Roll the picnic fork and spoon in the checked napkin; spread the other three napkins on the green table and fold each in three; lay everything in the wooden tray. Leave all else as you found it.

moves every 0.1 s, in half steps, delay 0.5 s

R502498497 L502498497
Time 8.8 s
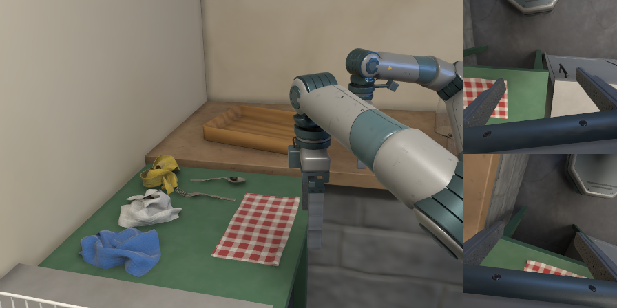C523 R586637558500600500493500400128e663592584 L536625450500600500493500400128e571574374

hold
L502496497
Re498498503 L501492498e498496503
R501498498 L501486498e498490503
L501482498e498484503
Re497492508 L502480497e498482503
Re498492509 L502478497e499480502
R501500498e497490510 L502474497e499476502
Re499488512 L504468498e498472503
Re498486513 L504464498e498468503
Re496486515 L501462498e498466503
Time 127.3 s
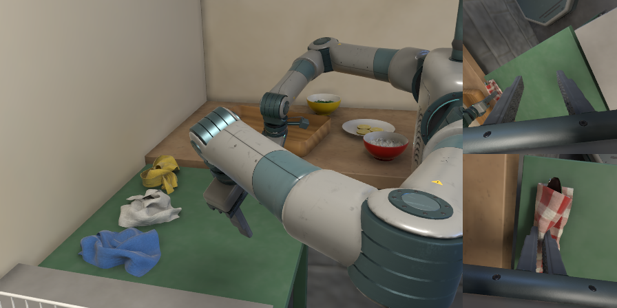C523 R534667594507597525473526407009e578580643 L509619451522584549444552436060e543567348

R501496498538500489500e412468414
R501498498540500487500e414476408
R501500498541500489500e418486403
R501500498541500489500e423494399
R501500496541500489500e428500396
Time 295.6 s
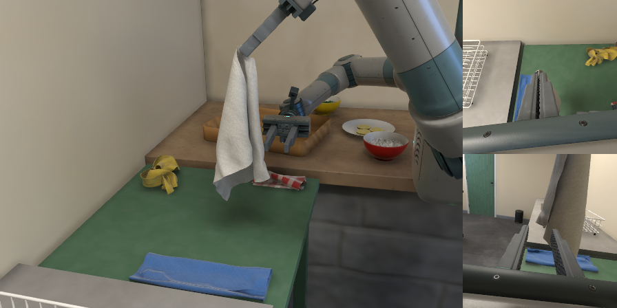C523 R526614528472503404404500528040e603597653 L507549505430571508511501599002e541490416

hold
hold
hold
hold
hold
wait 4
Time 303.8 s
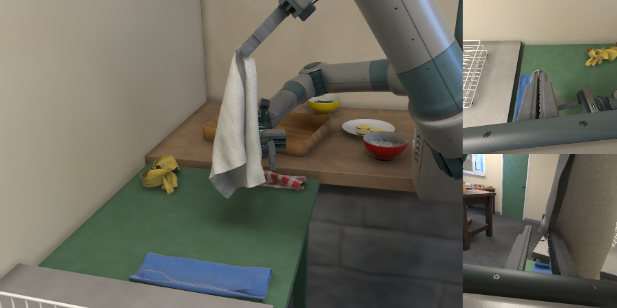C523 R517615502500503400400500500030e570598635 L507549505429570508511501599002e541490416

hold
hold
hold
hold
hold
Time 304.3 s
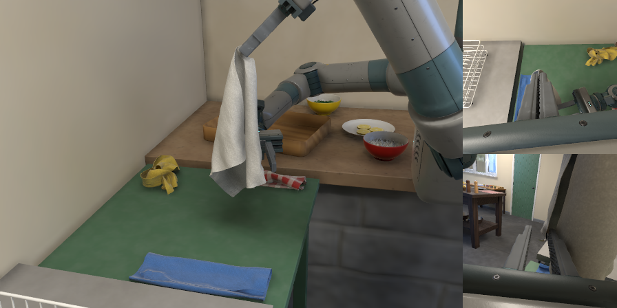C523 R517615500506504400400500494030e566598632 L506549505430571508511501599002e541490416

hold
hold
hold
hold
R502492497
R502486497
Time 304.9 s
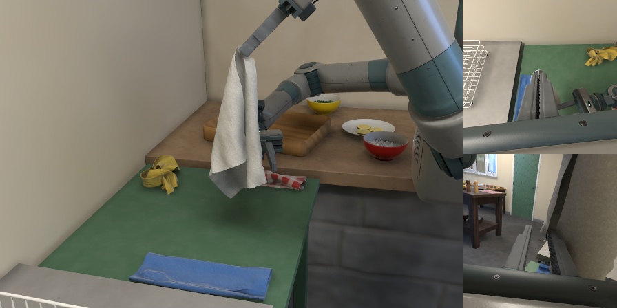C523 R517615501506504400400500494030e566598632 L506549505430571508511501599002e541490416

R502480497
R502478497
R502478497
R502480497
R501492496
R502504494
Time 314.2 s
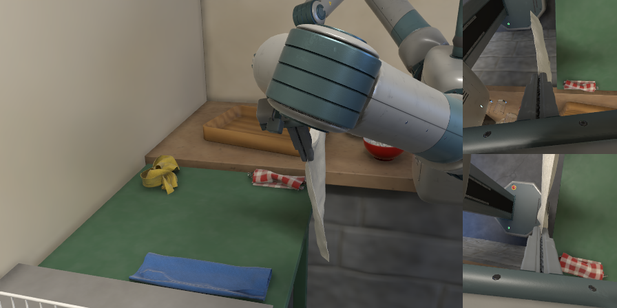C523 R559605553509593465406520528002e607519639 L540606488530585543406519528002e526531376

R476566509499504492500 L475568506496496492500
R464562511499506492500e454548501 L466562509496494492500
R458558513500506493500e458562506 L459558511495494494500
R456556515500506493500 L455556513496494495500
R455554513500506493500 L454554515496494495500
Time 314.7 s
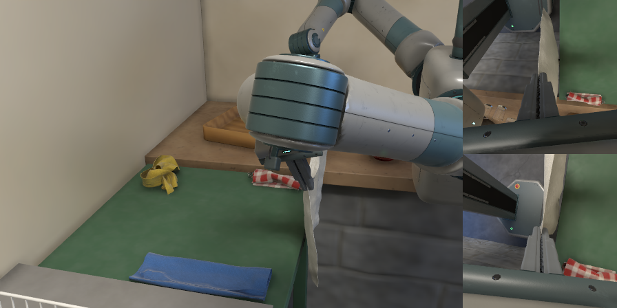C523 R559622553514592463407525527002e597532642 L540623488535584542407525527002e519539379

R455554513499506492500 L454554515496494495500
R455554513499506492500 L453554512495494494500
R454552515500506493500 L453552512495494494500
R451550515499506494500 L451550515495494494500
R445546516501506496500 L447544517496492495500
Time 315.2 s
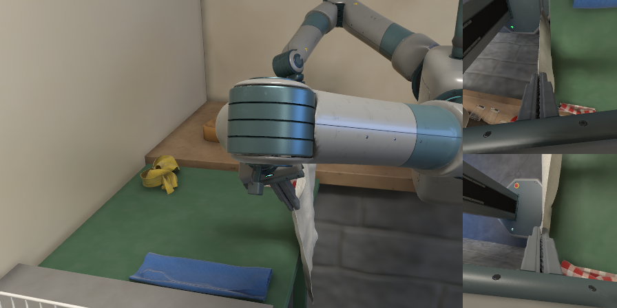C523 R550637555519591462410532531002e587545643 L531638491539583540408532523002e511548386

R441542518502508497500e460526483 L442540517498492499500
R438536519503508500500e462522481 L438536519497492500500
R436532519504508501500e463518479 L436534519498492503500
R436532519504508501500e464524481 L436532519496492502500
R434532521504508501500e461522475 L433532519498492503500
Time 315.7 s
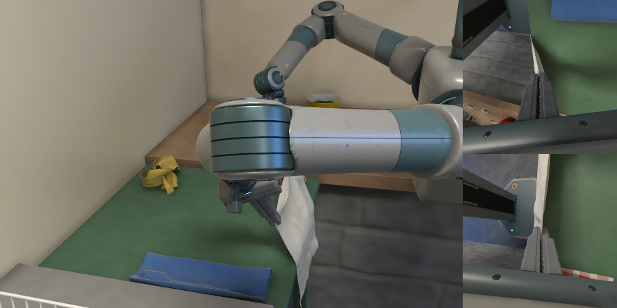C523 R541647558523589461414537534002e580552641 L522648494541582539409537518002e507554391

R434530521503508500500 L433530519496492502500
R434530521503508500500 L433530519498492503500
R434528521503508500500 L434528521498492503500
R436528519504508501500 L437528520498492503500
R437522517504508501500 L438522519496490502500
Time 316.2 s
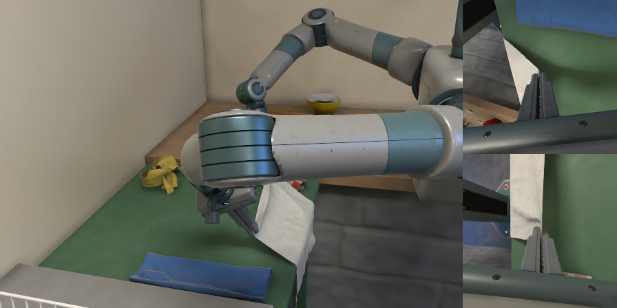C523 R527655562522590462416537539002e572557637 L508656498539583540408538513002e503560397

R438520519503508502500 L440520517498492503500
R438514519503508502500 L440514517498492503500
R441512518503508502500 L440512517498492503500
R442510517503508502500 L441510518498492503500
R442510517505508504500e466518469 L441510518499492504500
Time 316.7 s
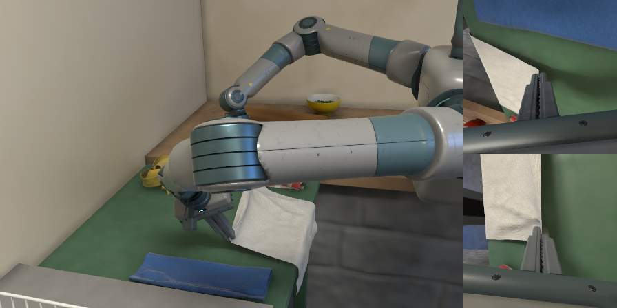C523 R513661567521590462419537545002e565562633 L494662502536584540407537507002e499565404

R442512517505508504500e464516465 L441510518499492504500
R441510518506508502500 L442512517498492503500
R441510518504508501500 L442512517498492503500
R441510518503508502500 L441510518498492503500
R442510517503508502500 L441510518498492503500
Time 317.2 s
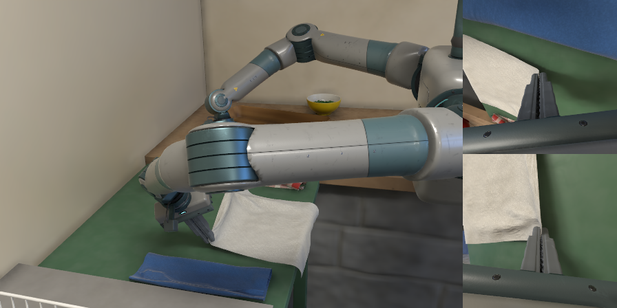C523 R498665571518591463421536550002e558567627 L479666506532585541406535501002e497569413

R445510516503508502500 L445508516496492505500
R462506511 L462506511
hold
hold
hold
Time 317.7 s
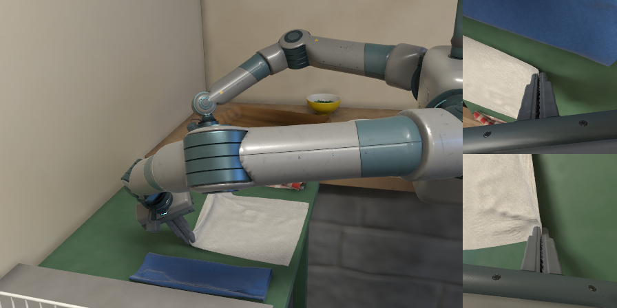C523 R486668574515592465424534556002e551571620 L467669510529586541406534495002e495573421

hold
R502498501
hold
R503498500500500500516 L503498500500500500516
R503498500
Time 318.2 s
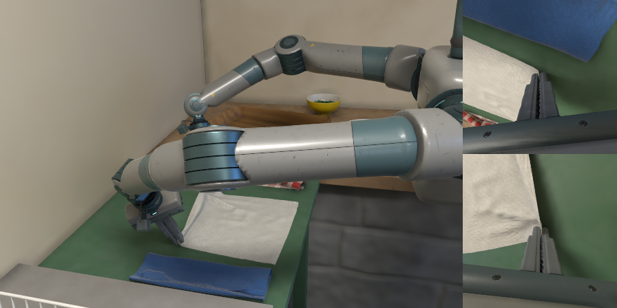C523 R480669576514593465425532558002e549573617 L462669511526587541406532492002e494574424

hold
hold
hold
hold
hold
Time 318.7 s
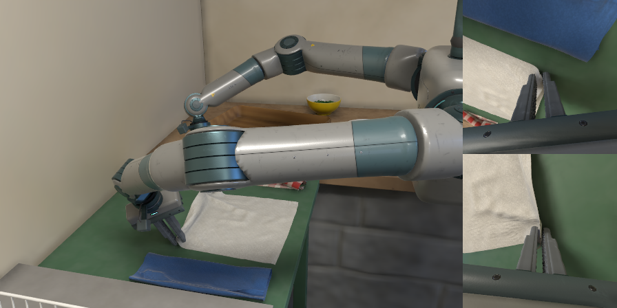C523 R480669576514593465425533558018e549573617 L462670511526587541406532492019e494574424

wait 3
L502498501
R502496501
hold
hold
R503498500
hold
hold
R495494506 L492494497
R489490514 L484490495
R483488520 L475488494
R483488520 L472488494
R483488520 L473486492
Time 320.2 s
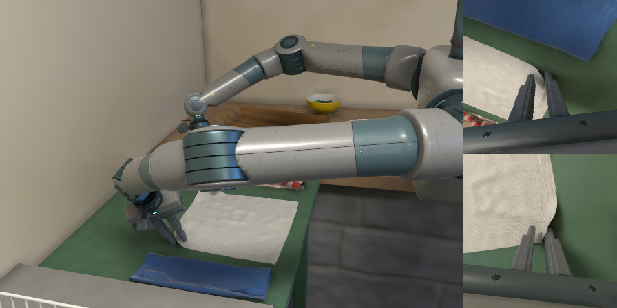C523 R480669576514593465425533558018e549573617 L462670511526587541406532492018e494574424

R484484518500498503500 L475482494502502501500
R492468517501490508500 L486466489505510506500
R504450515501482516500 L495450486509518514500
R512434514500476523500 L503436482513524520500
R517428510501472526500e535448539 L509430482514528521500
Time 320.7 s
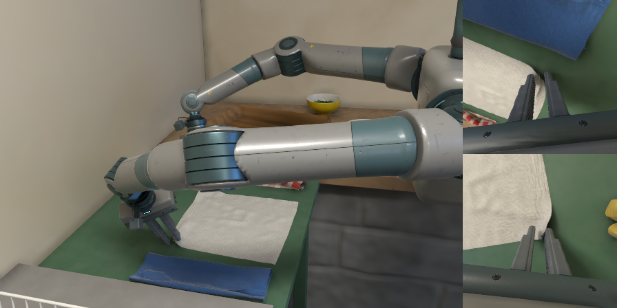C523 R477667580514593465425533558018e548574615 L456668510527587541406532492018e494575426

R519428512501470526500e537452538 L509428482514528521500
R516434509500472523500e534458531 L508432483513528520500
R512454507498480516500 L504452488509520514500
R506474502498490509500
hold
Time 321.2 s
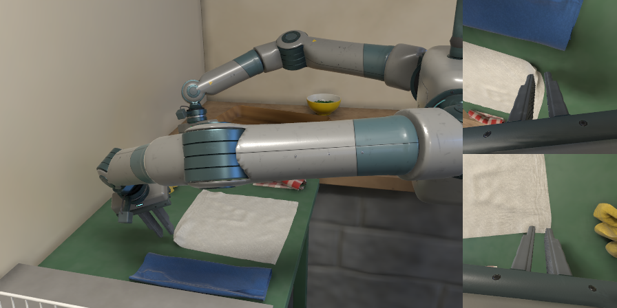C523 R476659583509594467417525550018e550570618 L455660508524587543403525504018e495572422

hold
hold
hold
R514494495503500500522 L515494494498514503522
R525492494506500502500 L526492489496530509500
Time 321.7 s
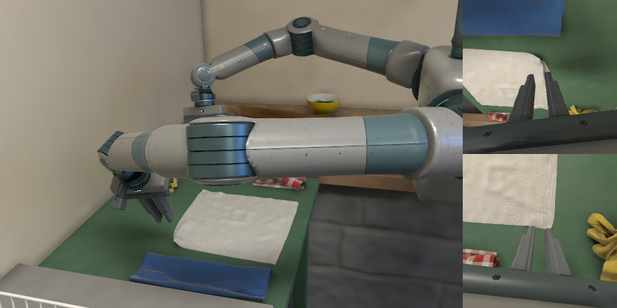C523 R478649585501595467408514536018e558561626 L455649505521586546403513520018e497566414

R532490491508500503500 L532490487495542514500
R534488491506500505500 L536490485495544514500
R536488492508500503500 L535488484493546512500
R536488489508500503500 L535488484493546512500
R536490489508498503500 L532488484493546512500
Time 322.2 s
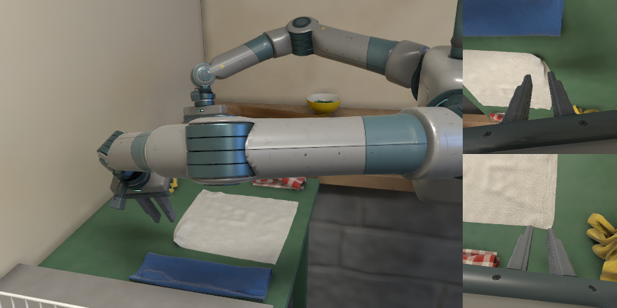C523 R479648584501595468408514536039e558561626 L456649505522587544404513523040e497566414

R534490488 L532490484495544514500
R534490491506500502500 L534490485495544514500
R534488491508500503500 L533490483494546515500
R534488491508500503500 L532488484494546515500e500476517
R534488488508500503500 L530488483493546512500
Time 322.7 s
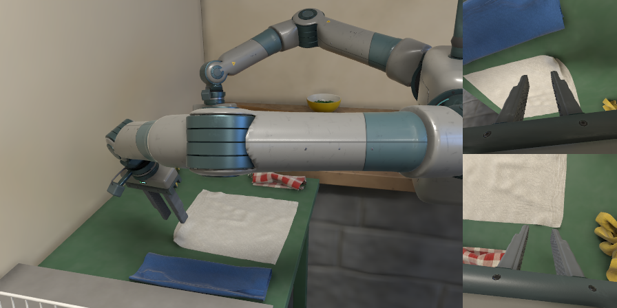C523 R486646582498597474407508537040e564554630 L463647502526591531417505555040e497563415

R536488489508500503500e510474500 L532488484493544512500
R534490488508500503500e511472498 L532490484493544512500
R534488488508498503500e512480501 L531488486495544514500
R534490488506498502500e511494506 L532490484495546514500
R534492488506498502500e510504510 L532492487496546512500
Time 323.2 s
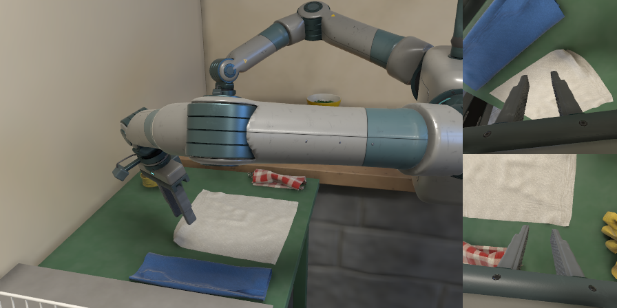C523 R493645580496598478407505537040e567550631 L469645499525595520437500577040e497559416

R535494487e508506509 L536494489499548512500
R536498485504498498500e505504506 L536496492501548508500
R535498484504498498500 L536498492503548510500
R536498482 L536498492503548510500
R536498482503498500500 L537498491503548510500
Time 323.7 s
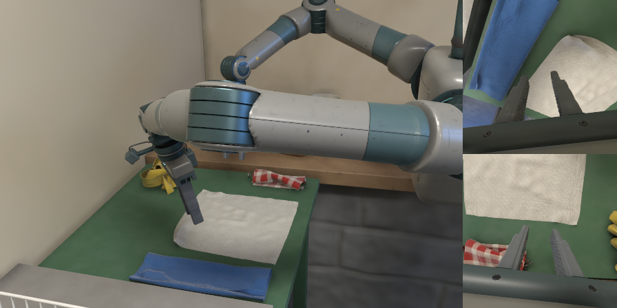C523 R500642578494598484407500536040e571545633 L476643496520598507468500595040e498553417

R536498482503498500500 L539498492501548508500
R535496484504498498500 L538498493501548508500
R535498484504498498500 L538498493501548508500
R538498483504498498500 L536498492503548510500
R538498483504496498500 L536498492504548508500
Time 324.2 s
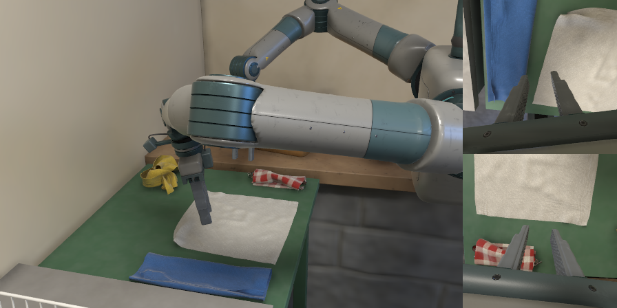C523 R507643575495599486406500535040e573544634 L483643494514599502503497600040e499552415

R536498482 L538498493504548508500
R536498482504498498500e498488493 L536498495501548508500
R536498482e496488492 L536500495501546508500e504492498
R535500484504498498500e496488492 L536500495501546508500
R535502484e496494495 L535502494502548507500
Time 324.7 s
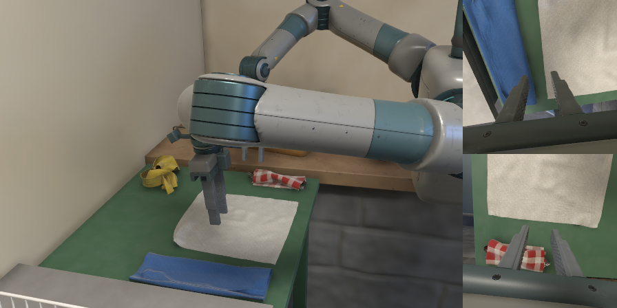C523 R514642572495599489406500534040e574543634 L490643493508600500535497594040e499551413

R534504485504498498500 L536504495502548507500
R535508484 L536508495502546504500
R534510485504498498500 L536512495502544501500
R532514484e492516501 L535514497500544500500
R531514486504498498500e491526506 L535514497500544500500
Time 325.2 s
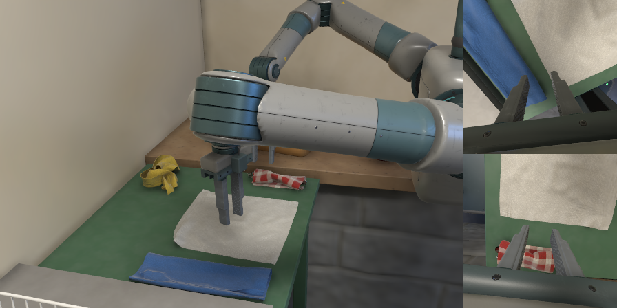C523 R521643568497600491405500532040e574540633 L498643492501600499567500574040e500549411

R531516486e491528506 L535514497498544499500
R532516487503498500500e490520500 L535514497498544499500
R532516487503498500500 L535516497500544500500
R534514485504498498500 L536516495500544500500
R532514484504498498500 L536516495500544500500
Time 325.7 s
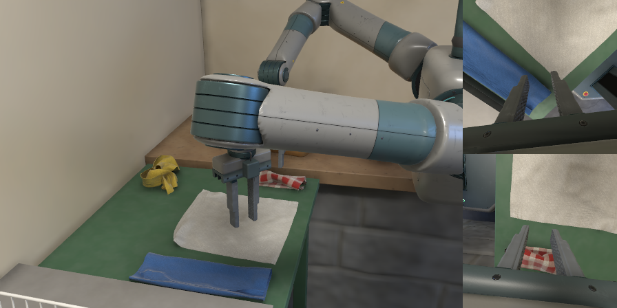C523 R527645565498600493405500531040e573539632 L504646491499600500586500551040e500550411

R532514484 L535514497500546500500
R531516486503498500500 L535514497500546500500e496510509
R531516486503498500500 L535514497501544498500e497510510
R531516486504498498500 L535516497500544500500e496508509
R531514486 L535516497500544500500e494512511
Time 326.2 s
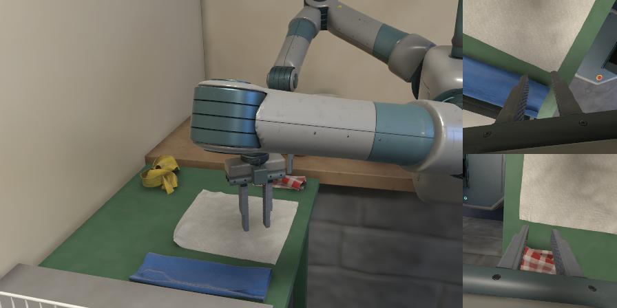C523 R534648563499600496405500530040e572543632 L511649491500600500598500521040e499553412

R531514486504498498500 L534514495500542500500e496510512
L525510496500530500500
R515504494
L506500499
hold
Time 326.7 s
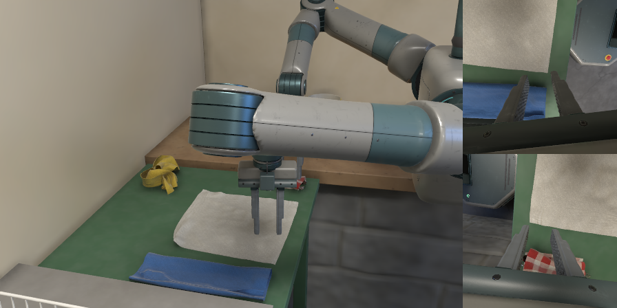C523 R540652560500600499404500529040e568544630 L519653490499600500599501484040e498555414

hold
R500518497 L498514499
R500534497500500503500 L496530499
R500550497e480552503 L493546500
R497552498e484566508 L493548500502500501500
